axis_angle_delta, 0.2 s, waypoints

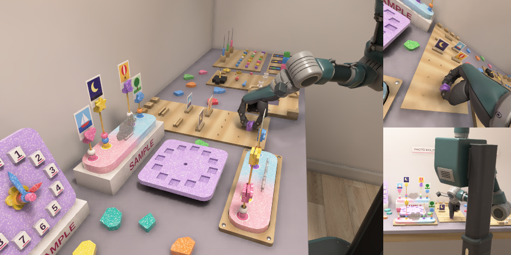R 328 -247 852, 3 -2 -100, 66 -75 4, 12, tips 15 33 124, 23 60 125, 6 61 125, -10 40 60, -21 40 55. Base. Camera 669 381 1255, -20 -83 -52, -97 23 1

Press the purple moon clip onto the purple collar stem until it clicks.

position: 0.0 0.0 0.6; gripper: 0.0; thumb: 0.4 2.8 -1.2; index: -0.2 -1.5 -0.6; middle: 0.0 -1.2 -0.6; ring: 0.0 0.1 -0.3; little: 0.0 0.1 -0.1
